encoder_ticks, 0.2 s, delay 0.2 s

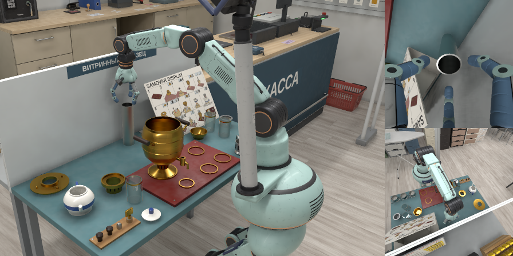R joints -8 39 57 -4 71 10, 623 76 216, 5 -4 -100, 100 -1 5, 73, tips 0 -45 146, 39 22 147, -39 22 147. Torso joints 239. Base. Camera -616 1153 879, 56 -70 -44, -77 -64 3
1958,2497,2701,2002,2857,2157,73,0,-45,146,39,22,147,-39,22,147,239,0,0,2048

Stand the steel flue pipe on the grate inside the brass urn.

1962,2512,2724,2008,2818,2153,65,0,-42,146,35,20,146,-35,20,146,239,0,0,2048
